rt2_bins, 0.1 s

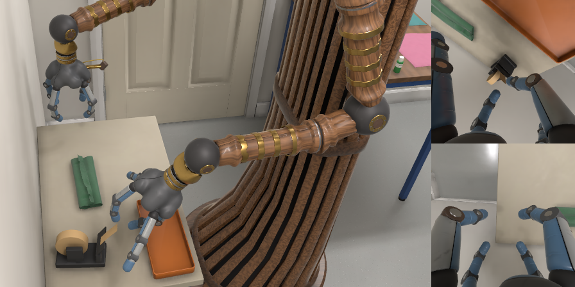R 614 -253 89, 0 0 -100, 65 76 0, 99, tips 0 -59 179, 58 0 179, 0 59 179, -59 0 179. L 510 294 152, 60 -11 -80, -79 13 -61, 27, tips 0 23 179, 143 0 160, 0 -23 179, -146 0 158. Base. Camera 613 1172 1213, -25 -70 -67, -96 25 10

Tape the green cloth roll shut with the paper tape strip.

0 128 128 128 128 128 128 126 128 128 128 128 128 128 128 128 128 128 128 128 132 127 122 128 128 128 226 128 128 127 128 128 128 128 128 128 128 128 128 128 128 128
